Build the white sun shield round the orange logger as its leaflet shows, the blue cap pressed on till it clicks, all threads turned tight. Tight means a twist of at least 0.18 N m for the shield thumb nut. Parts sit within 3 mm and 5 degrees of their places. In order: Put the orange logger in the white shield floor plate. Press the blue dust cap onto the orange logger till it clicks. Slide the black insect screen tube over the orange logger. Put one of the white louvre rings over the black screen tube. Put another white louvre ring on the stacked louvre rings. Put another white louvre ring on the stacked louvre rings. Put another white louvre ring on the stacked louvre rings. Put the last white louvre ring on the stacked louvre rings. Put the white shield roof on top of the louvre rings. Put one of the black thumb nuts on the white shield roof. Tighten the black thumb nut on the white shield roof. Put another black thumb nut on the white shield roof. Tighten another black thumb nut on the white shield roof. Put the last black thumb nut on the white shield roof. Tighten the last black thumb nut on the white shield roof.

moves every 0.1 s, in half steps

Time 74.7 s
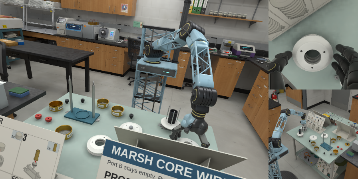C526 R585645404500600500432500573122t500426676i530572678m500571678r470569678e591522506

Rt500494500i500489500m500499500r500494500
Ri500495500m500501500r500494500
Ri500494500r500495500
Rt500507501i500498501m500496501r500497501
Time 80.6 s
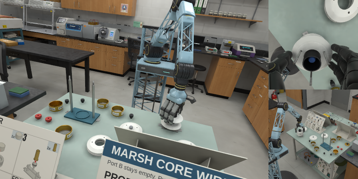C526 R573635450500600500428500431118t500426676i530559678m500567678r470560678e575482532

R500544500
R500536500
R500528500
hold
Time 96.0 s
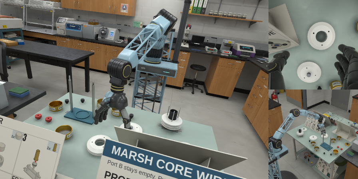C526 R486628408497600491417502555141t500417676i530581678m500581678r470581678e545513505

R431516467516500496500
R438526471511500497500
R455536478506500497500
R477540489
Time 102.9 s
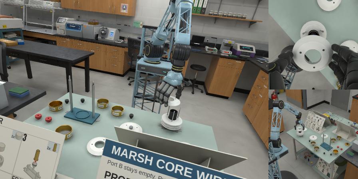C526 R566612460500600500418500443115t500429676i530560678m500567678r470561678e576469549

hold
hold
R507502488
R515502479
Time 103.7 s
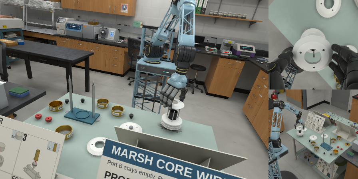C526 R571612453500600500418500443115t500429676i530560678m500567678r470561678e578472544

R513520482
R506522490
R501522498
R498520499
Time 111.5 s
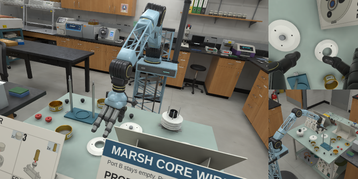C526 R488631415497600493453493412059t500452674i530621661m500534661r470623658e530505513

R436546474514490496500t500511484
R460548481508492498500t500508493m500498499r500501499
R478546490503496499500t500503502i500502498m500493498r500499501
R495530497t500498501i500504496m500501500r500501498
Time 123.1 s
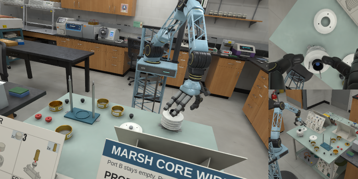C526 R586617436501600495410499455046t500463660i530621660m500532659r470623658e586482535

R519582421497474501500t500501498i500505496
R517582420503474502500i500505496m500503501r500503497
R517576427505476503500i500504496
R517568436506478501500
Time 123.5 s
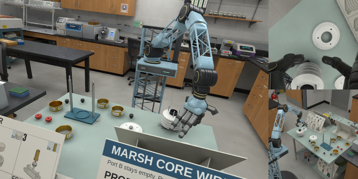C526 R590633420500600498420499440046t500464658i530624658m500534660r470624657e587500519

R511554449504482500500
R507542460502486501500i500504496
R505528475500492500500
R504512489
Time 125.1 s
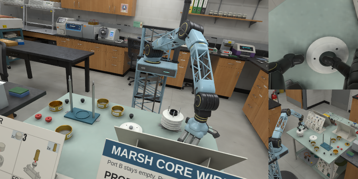C526 R593655411500600500427500432046t500464658i530622660m500534660r470624657e588520506

hold
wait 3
Ri500503497m500498500
Rt500504500m500495500
hold
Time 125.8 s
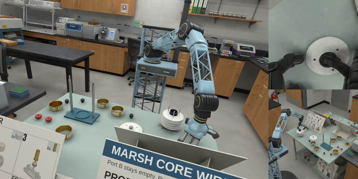C526 R593656411500600500427500432044t500465658i530621660m500532660r470624657e588520506

Rt500503500m500495500
Rt500505500m500495500
Rt500505500m500495500
Rt500505500m500495500
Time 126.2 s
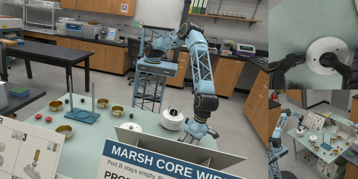C526 R593656411500600500427500432033t500470658i530621660m500526660r470624657e588520506

Rt500504500m500495500
Rt500500499i500503497m500498499r500499501
Rt500502498i500500499m500495498r500496503
Ri500496504m500495497r500493506
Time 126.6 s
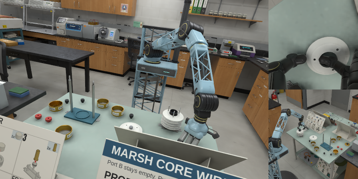C526 R593656411500600500427500432031t500470658i530619662m500524660r470623658e588520506

Rt500504498i500493505m500493498r500492506
Ri500494505m500494498r500492506
Rt500505498i500492506r500492506
Ri500492505r500492505
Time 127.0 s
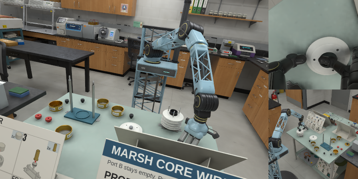C526 R593656411500600500427500432030t500470658i530615665m500523660r470615664e588520506

R501500503500500500500i500493504r500492505
Ri500495503r500492505
Ri500492505r500493504
R500490500i500492505r500493504
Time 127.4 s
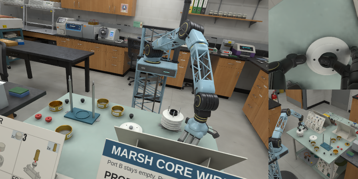C526 R592655411499600499427499432030t500470658i530610668m500523660r470609668e589520506

R502468501i500492505r500492504
R502442501i500493504r500494504
R500420500
R500406500i500494503r500494503
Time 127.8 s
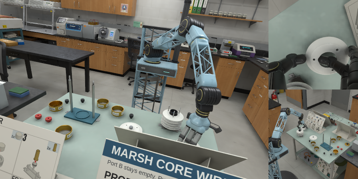C526 R593645411500600500427499432030t500469659i530606671m500523660r470605671e588514509

R500396500i500494503r500492504
R498390503500504500500
R498390508498510499500i500493504r500494503
R495404527496514500500i500493504m500497499
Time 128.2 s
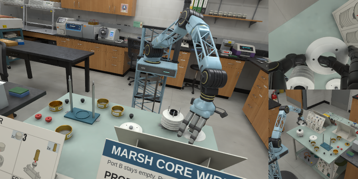C526 R593624412500600499425499434030t500469659i530604672m500522660r470603671e587503516

R488426556491520499500
R479450583491524499500i500494503r500494503
R476472600494524499500
R473490605497524498500
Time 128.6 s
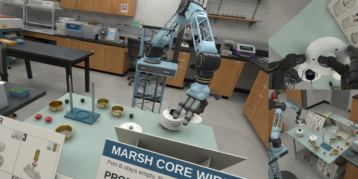C526 R589613426500600493415496447030t500468659i530604672m500522660r470603672e586485531

R475500606501524498500i500493503
R473500605504526500500
R474500603509524501500i500493504
R478500596511522502500i500492504
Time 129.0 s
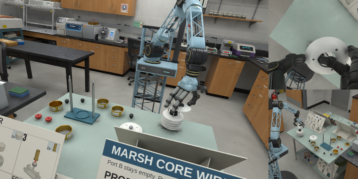C526 R584613448500600494407498462030t500468659i530603672m500522660r470603672e585474545

R480500586511520502500
R483502569508516502500e507482532
R487502553506512501500
R491500534504508500500i500492504
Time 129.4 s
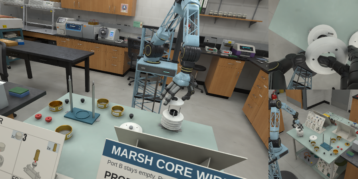C526 R580613463499600498404499474030t500468659i530603672m500521660r470603672e585469552

R495500516
Rt500507496
hold
hold
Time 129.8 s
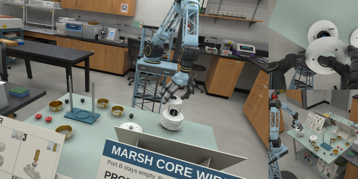C526 R580613465499600500403499475031t500468659i530603672m500521660r470602672e585468553

R503500488502500501500m500498500
R506502474503500499500
R509506461504502498500
R508508458505502496500
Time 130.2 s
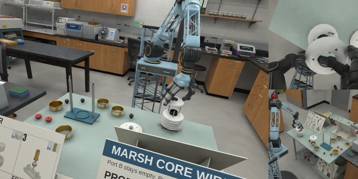C526 R581614460500600501403500476031t500468659i530603672m500521660r470602672e586471549

R507510460
R509516466502500497500
R506522478
R502524489
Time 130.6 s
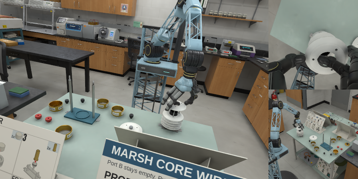C526 R582617453502600504403503476031t500468659i530603672m500521660r470602672e586476542

R499522497
R500518500
Rm500499499
R500504500
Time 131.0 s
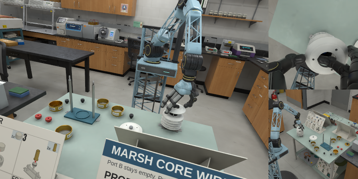C526 R582621453502600503403503476031t500468659i530603672m500521660r470602672e587478540

hold
hold
hold
R499506502
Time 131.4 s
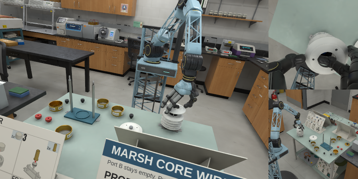C526 R582621453502600503403503476031t500468659i530603672m500522660r470602672e587478540

R499514502
R500518500m500499500
R500516500
hold
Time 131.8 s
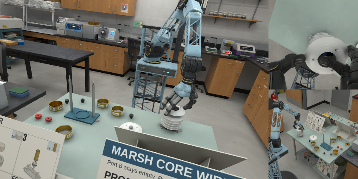C526 R582624453502600503403503476031t500468659i530603672m500522660r470602672e587479538

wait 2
Rt500506497i500494503r500496502
R500500500500502500500t500502499i500498501m500499500r500499501
Rt500499500i500499500m500501500r500499500
Ri500499500r500499500
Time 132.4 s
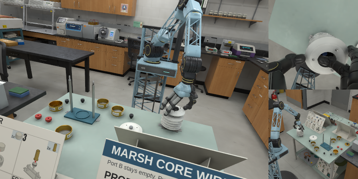C526 R582624453502600503403503477031t500467659i530603672m500522660r470603672e587479538

Rt500499500i500499500m500502500r500499500
Rt500498500m500502500
Rt500496500i500499501m500504500
Rt500494500i500507497m500509500r500504498
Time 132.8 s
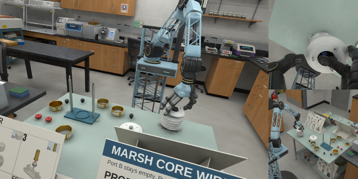C526 R582624453502600503403503477036t500465659i530603671m500524660r470603671e587479538

Rt500493504i500509495m500511501r500512494
Rt500492509i500517488m500512507r500518488
Rt500496507i500514489m500509507r500515489
Rt500500502i500511492r500510492
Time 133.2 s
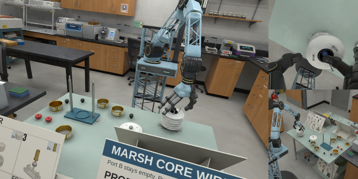C526 R582624453502600503403503477058t500457666i530618662m500538666r470619661e587479538

Rt500501500i500506496
R500488500r500503498
R500466500i500501499
R500440500
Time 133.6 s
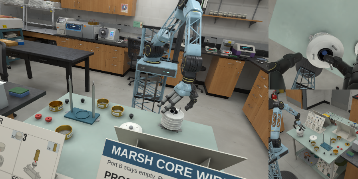C526 R583623453502600503403503477059t500458667i530624658m500540667r470625657e587478540

R499422502500498500500
R483418497496494500500t500504494m500496495
R457422491487486502500t500507492m500493493
R428446488480482502500t500510493m500490494
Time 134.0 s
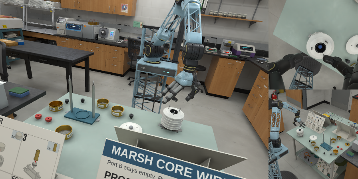C526 R579606452502600499404501472051t500462662i530625657m500535663r470625657e583471548

R410478487473482503500t500504500m500500501
R401506484472482504500t500499503i500496504m500497498r500498502
R396518480474482505500t500496501i500500499m500497499r500500499
R396522480480482507500t500500498i500501499m500498498
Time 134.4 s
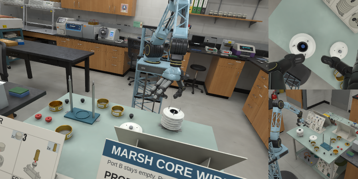C526 R560604448501598481409493460043t500465660i530623659m500531660r470624658e572466552

R396524480489484507500i500502498m500497500r500501499
R397524479495484509500t500503499
R398524477499484509500
R395524478505484507500t500505500
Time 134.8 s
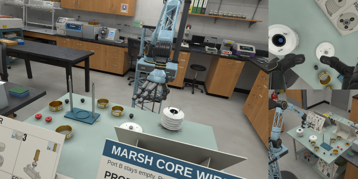C526 R539609443498597476415486450039t500466658i530625657m500528660r470622659e563468546

R396524476513482505500t500503499i500499501m500497499r500502498
R399532475521482503500t500504499i500494505m500494498r500499501e458550434
R406544475525482501500t500500499i500501500m500500499r500502498e458564422
R428564481526482499500t500501500i500501499m500502500r500504497
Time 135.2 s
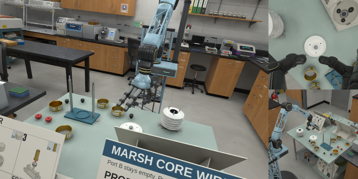C526 R519616439498599489422492438031t500470657i530622659m500524659r470621660e553478533

R452582488522482499500m500503501
R478590494514486499500r500502498
R494582499
R499566502500496500500
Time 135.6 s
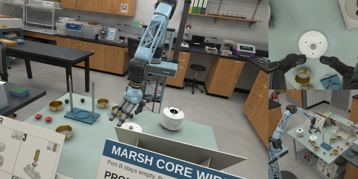C526 R512633437500600501429500430034t500470658i530624657m500527660r470625657e548491520

R501552503
R500534500
R500516500
hold
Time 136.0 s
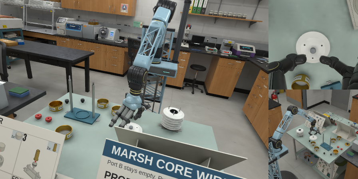C526 R512641437500600500429500429034t500470658i530624657m500527660r470625657e546495517

hold
hold
R499516497
R498532496500498500500
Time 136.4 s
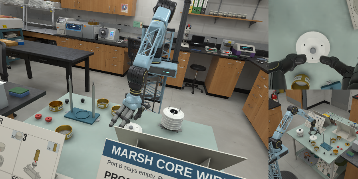C526 R512641437500600500429500429034t500470658i530624657m500527660r470625657e546495517

R498544496
R498544499500498500500
R500538500
R500528500
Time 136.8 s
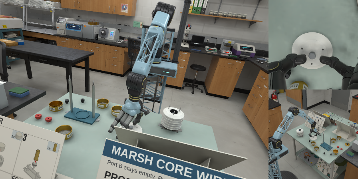C526 R512650437500600500430500428034t500470658i530624657m500527660r470625657e545500513

R502514501
R502504501
hold
hold
Rt500502500m500499500
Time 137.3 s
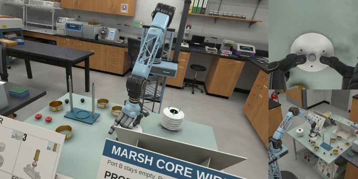C526 R512652437500600500430500428034t500470658i530624657m500527660r470625657e545501512

Rt500505500m500495500
Rt500505500
Rt500504500m500495500
Rt500503500m500495500
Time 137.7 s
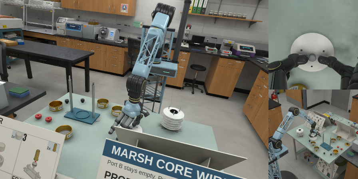C526 R512652437500600500430500428024t500475658i530624657m500522660r470625657e545501512

Rt500503500m500495500
Rt500503500m500495500
Rt500504500m500495500
Rt500499500m500499500
Rt500501498i500498502m500497498r500497502
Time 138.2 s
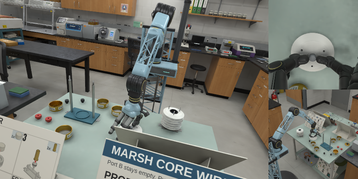C526 R512652437500600500430500428018t500476658i530624657m500518661r470624657e545501513

Rt500503497i500493506m500494496r500493506
Ri500493506m500493496r500493506
Rt500505498i500492506m500492497r500492506
Ri500492506r500492506
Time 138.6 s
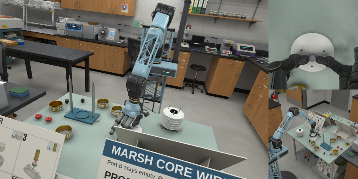C526 R512652437500600500430500428016t500477657i530616664m500516659r470615664e545501512

Ri500492506r500492506
Ri500492505r500492505
Rt500505498i500492505r500492505
Ri500492505r500492505
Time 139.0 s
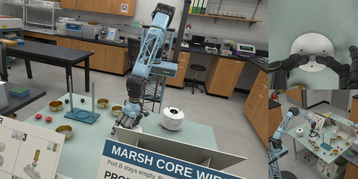C526 R512652437500600500430500428016t500477657i530606670m500516660r470606671e545501512

R500488500i500492505r500492505
R500464500i500492504r500493504
R500436500
R502414501
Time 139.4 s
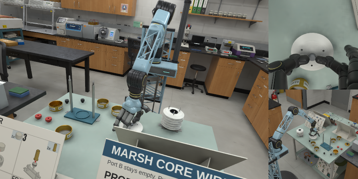C526 R512643437500600500430500428015t500478657i530597675m500516660r470599675e545497515

R512404507495500501500t500505498i500497501m500492496
R534402517486502504500
R558410527482502503500
R580424533480502502500
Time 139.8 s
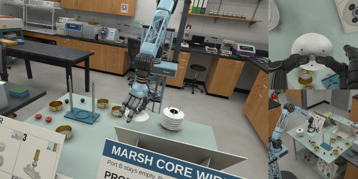C526 R520624440498599490430491429015t500478658i530595676m500516660r470598675e551482528

R589442538485502503500
R596450542493500500500
R600454540501500498500
R598456539506502497500
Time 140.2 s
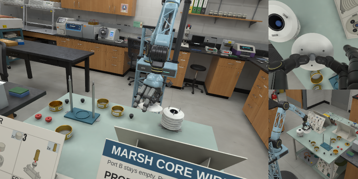C526 R537615448497599484429487430015t500478658i530595676m500515660r470598675e560471543

R596456538514502496500
R596456538520502498500
R590464532522502499500
R581480529519502499500
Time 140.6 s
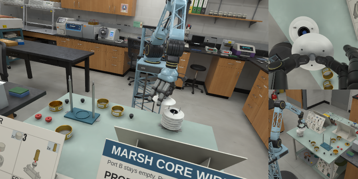C526 R558606456498600496428496431014t500478658i530595676m500515660r470598675e569467550

R560502521513500498500
R532522512
R511528504e514512485
hold
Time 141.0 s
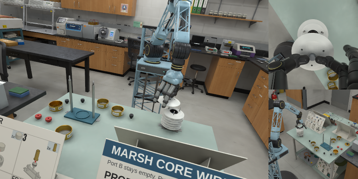C526 R565610459499600500428499431014t500478658i530595676m500515660r470598675e573468549

R500504500
hold
hold
R510500492503500499500
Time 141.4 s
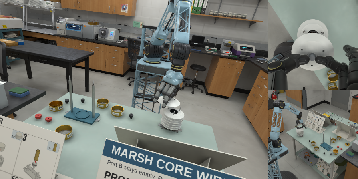C526 R565610459499600500428499431014t500478658i530595676m500515660r470598675e573468549

R518498481
R526498471503500499500
R530500469503500499500
R529504471
